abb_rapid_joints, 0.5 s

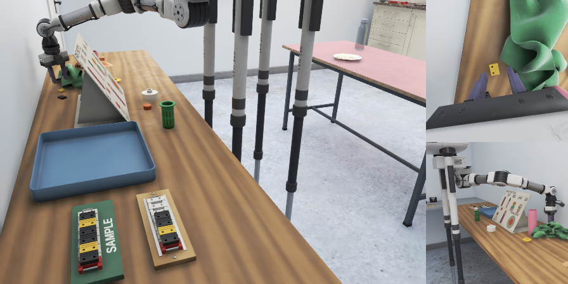R joints 69 95 -112 66 -84 75 56, 725 -424 59, -6 -12 -99, -86 -49 11, 43. Torso joints 685. Base. Camera 634 1242 501, -32 -84 -44, -93 36 0
MoveAbsJ [69.1,94.9,-112.2,66.1,-83.7,74.7,55.9], vmax, fine, tool0;
g_MoveTo 43.3;
Set_torso [685.3];
Set_base [0.0,0.0,0.0];

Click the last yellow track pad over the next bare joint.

MoveAbsJ [67.9,92.9,-113.4,64.9,-84.4,73.5,60.3], vmax, fine, tool0;
Set_base [0.0,0.2,0.0];
